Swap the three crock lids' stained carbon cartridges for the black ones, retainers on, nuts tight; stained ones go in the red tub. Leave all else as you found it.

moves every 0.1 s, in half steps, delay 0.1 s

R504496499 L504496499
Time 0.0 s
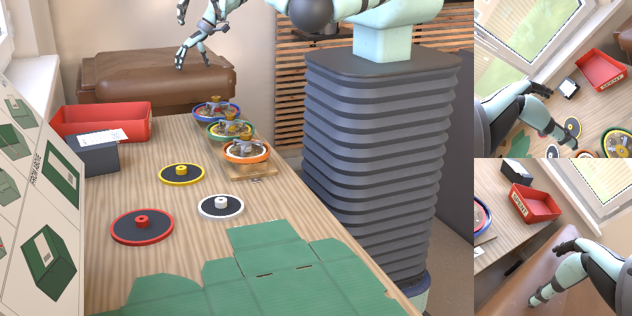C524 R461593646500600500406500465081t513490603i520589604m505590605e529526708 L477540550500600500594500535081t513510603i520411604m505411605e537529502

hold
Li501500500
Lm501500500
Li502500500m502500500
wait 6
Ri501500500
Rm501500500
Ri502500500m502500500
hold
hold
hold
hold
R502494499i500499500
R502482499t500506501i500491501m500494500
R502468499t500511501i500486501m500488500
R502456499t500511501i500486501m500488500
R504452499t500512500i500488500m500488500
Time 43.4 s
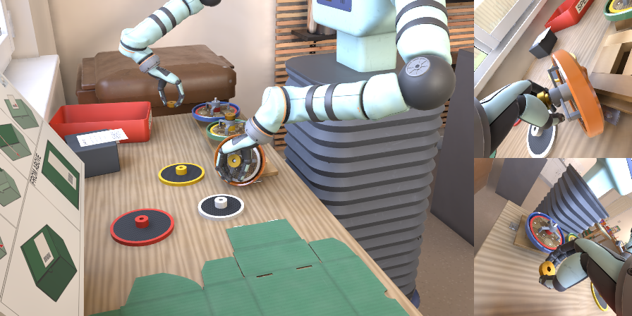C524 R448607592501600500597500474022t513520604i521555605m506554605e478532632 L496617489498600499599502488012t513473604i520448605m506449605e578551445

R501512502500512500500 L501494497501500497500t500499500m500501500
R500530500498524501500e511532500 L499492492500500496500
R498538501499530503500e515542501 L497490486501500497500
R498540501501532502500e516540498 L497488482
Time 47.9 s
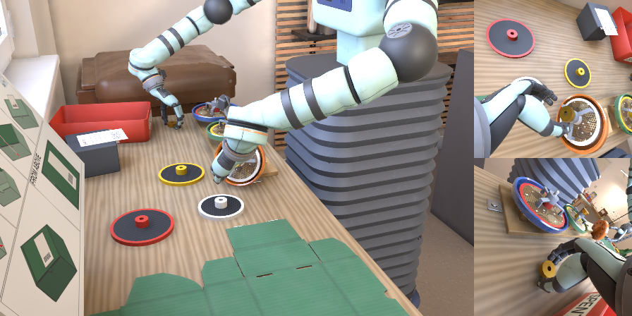C524 R447624592500600500577500437037t513515604i520564605m505564605e484545632 L495605483523541588565426518046t512490604i520431605m506431605e566537440

L505508524498498490500
L506506521t500495500i500504500m500505500
L504502516t500494500i500505500
Rm500499500 L502500512i500505500m500505500
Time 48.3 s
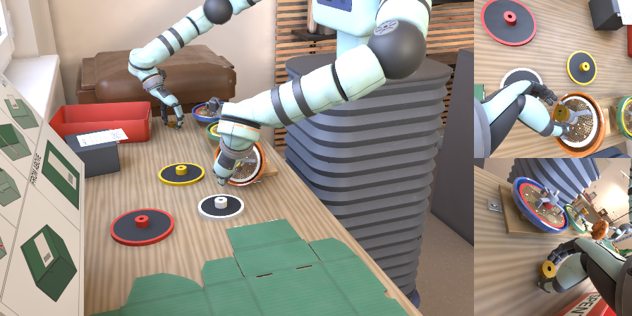C524 R447624592500600500577500437037t513514604i520564605m505564605e484545632 L496608488524540589552417523045t513490604i520432605m506432605e563537441

Lt500495500i500505500m500505500
Lt500496500i500505500m500505500
Lt500496500i500505500m500505500
Lt500496500i500504500m500505500
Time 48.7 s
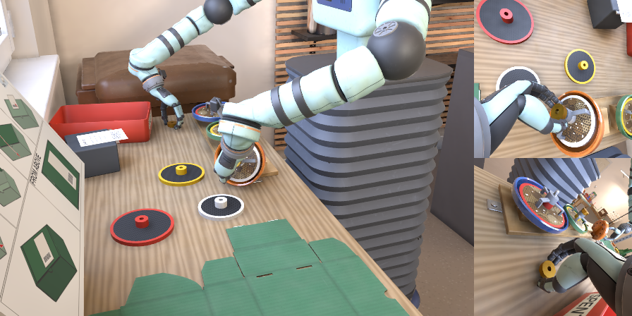C524 R447624592500600500577500437037t513514604i520564605m505564605e484545632 L496608489524540589552418523033t513484604i520438605m506438605e563537441

Lt500496500i500504500m500505500
Ri500500499m500501500 Lt500501500i500504500m500505500
Li500505500m500506500
Lt500495499i500501500m500502499
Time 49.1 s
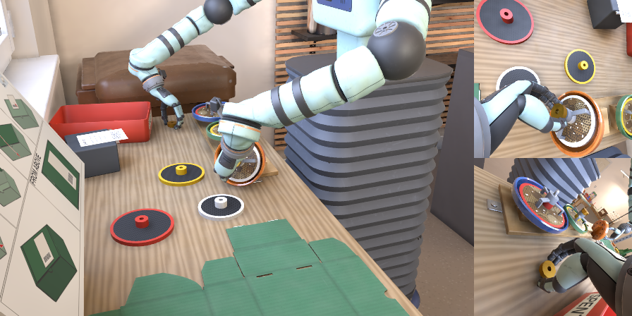C524 R447624592500600500577500437037t513514604i520564605m505564605e484545632 L496608489524539589552418523026t513481605i520442605m506444606e563537441

Ri500501500 Lt501482496i499504498m499505497
Ri500500501 Lt503472491i499508497m499509495
Ri500500501 Lt503471490i499511496m499512495
Li499512497
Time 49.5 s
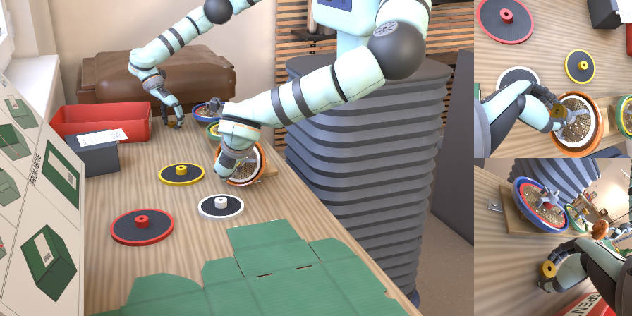C524 R447624592500600500577500437037t513515604i520564605m505564605e484545632 L496608489524539589552418523023t513480604i520444605m505445605e563537441

Li498513496m500513495
R503498501500502500500 L501496502
R503484501500506500500 L501490502
R503466501500512500500i500501500 L501480502496500501500
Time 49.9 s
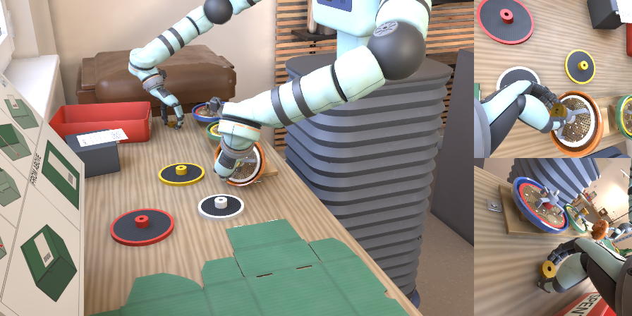C524 R447624592500600500577500437037t513514604i520564605m505564605e484545632 L496608489524539589552418523022t513479604i521444605m505445605e563537441

R503450503500522500500 L503474503488502507500
R505442502498530501500 L505470507479504512500
R505438502498532501500 L505466513471504515500
R512438504499532498500 L505464519470506516500
